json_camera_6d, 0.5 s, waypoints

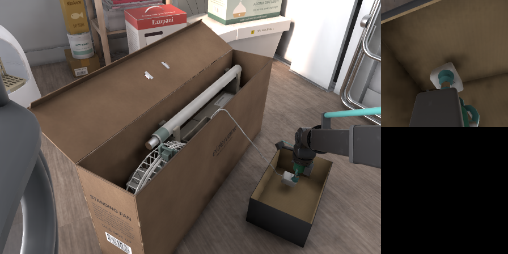R 378 191 1070, 0 81 59, -58 48 -66, 0. Camera 839, 0 -81 -59
{"arm": {"position": [0.378, 0.191, 1.070], "rotation": [0.813, 0.345, -0.470, -0.583, 0.477, -0.658], "gripper": 0.000}}

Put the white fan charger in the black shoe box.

{"arm": {"position": [0.378, 0.202, 1.077], "rotation": [0.813, 0.340, -0.473, -0.583, 0.473, -0.660], "gripper": 0.000}}
